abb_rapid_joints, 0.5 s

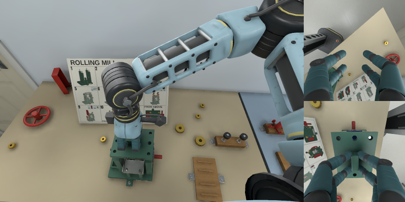R joints 110 23 -106 121 -76 73 114, 324 -16 1064, -3 2 -100, -94 34 3, 9, tips 18 -11 130, 19 14 130, -19 13 130, -19 -11 130. L joints 99 99 -84 126 -82 103 58, 334 400 1130, 0 0 -100, 87 50 0, 35, tips 18 26 131, 19 -25 131, -19 -26 131, -19 26 131. Torso joints 791. Base. Camera 127 -19 1485, 60 -17 -78, -28 -96 0
T_ROB_R: MoveAbsJ [110.1,22.6,-105.8,121.1,-76.3,73.0,114.0], vmax, fine, tool0;
T_ROB_R: g_MoveTo 8.6;
T_ROB_R: Set_thumb [18.3,-11.2,129.6];
T_ROB_R: Set_index [18.6,13.6,130.2];
T_ROB_R: Set_middle [-18.6,13.5,130.4];
T_ROB_R: Set_ring [-18.6,-11.3,130.1];
T_ROB_L: MoveAbsJ [99.3,98.6,-84.3,125.7,-82.4,103.1,57.7], vmax, fine, tool0;
T_ROB_L: g_MoveTo 35.0;
T_ROB_L: Set_thumb [18.5,25.8,130.9];
T_ROB_L: Set_index [18.6,-25.4,130.9];
T_ROB_L: Set_middle [-18.6,-25.6,131.2];
T_ROB_L: Set_ring [-18.6,25.6,131.2];
Set_torso [791.0];
Set_base [0.0,0.0,0.0];

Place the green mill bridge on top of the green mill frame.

T_ROB_R: MoveAbsJ [109.0,22.3,-107.1,121.2,-78.0,71.9,114.5], vmax, fine, tool0;
T_ROB_R: g_MoveTo 0.0;
T_ROB_R: Set_thumb [18.1,18.9,109.6];
T_ROB_R: Set_index [18.6,-31.3,88.3];
T_ROB_R: Set_middle [-18.6,-33.3,90.3];
T_ROB_R: Set_ring [-18.6,33.3,90.2];
T_ROB_L: MoveAbsJ [99.3,98.7,-84.3,125.8,-82.4,103.1,57.7], vmax, fine, tool0;
T_ROB_L: g_MoveTo 35.6;
T_ROB_L: Set_thumb [19.1,26.5,130.9];
T_ROB_L: Set_index [18.6,-25.7,130.6];
T_ROB_L: Set_middle [-18.6,-26.5,131.1];
T_ROB_L: Set_ring [-18.6,26.7,130.9];
Set_base [-0.2,-0.1,0.0];
